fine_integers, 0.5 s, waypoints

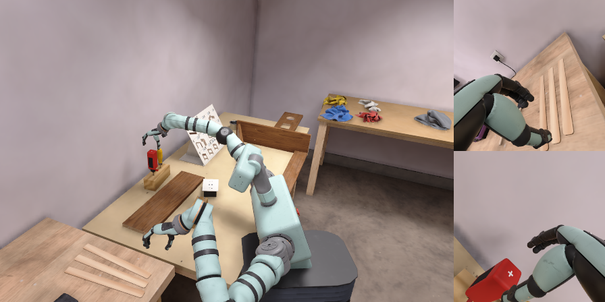R 690 -545 982, 14 -4 -99, 94 -30 14, 72, tips 13 -3 104, 18 81 106, 3 82 105. L 539 221 1012, 26 0 -97, -97 0 -26, 48, tips 13 -9 104, 18 -70 105, 3 -70 106. Base. Camera 373 999 1787, -5 -88 -47, -100 4 4
69033,-54505,98153,24480,17833,1339,7233,1285,-322,10444,1772,8142,10553,339,8202,10540,53859,22130,101233,-20760,20824,-2726,4843,1280,-875,10438,1782,-6966,10536,339,-6991,10562,0,0,0

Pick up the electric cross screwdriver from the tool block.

68979,-54535,96399,24306,17897,1388,7163,1280,-324,10422,1750,8181,10526,335,8184,10540,53860,22205,101218,-20828,20873,-2742,4842,1338,-908,10459,1781,-6981,10537,336,-7002,10565,27,49,3
